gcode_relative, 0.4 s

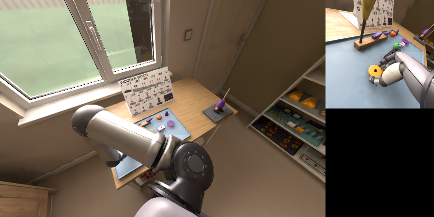R 424 -213 20, 39 -11 -91, -27 -96 0, 20, tips 13 16 104, 13 60 105, 5 37 59, -8 34 53. Base. Head -61 49. Camera 89 -69 719, 32 -58 -75, -88 -48 0

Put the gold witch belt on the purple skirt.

G91 G1 X0.9 Y0.2 Z51.8 A0.0 B0.0 C0.0 S5.6
M100 (thumb) -0.3 -5.8 1.5
M100 (index) -0.1 3.6 1.5
M100 (middle) 0.0 0.1 -4.6
M100 (ring) 0.0 0.0 -1.5
